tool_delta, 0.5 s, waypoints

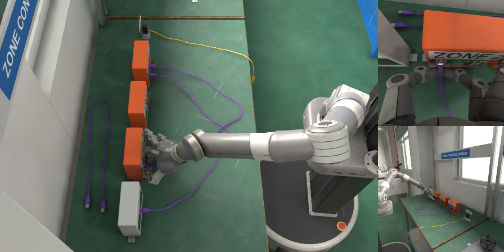R -143 1289 579, -64 77 9, 5 -8 100, 9, tips 0 -18 158, 30 126 155, 0 14 159, -30 126 155. Camera 2192, 0 87 50, 100 -1 0

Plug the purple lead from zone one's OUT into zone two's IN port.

R497500499499499502510t500495500i500500500m500505500r500500500
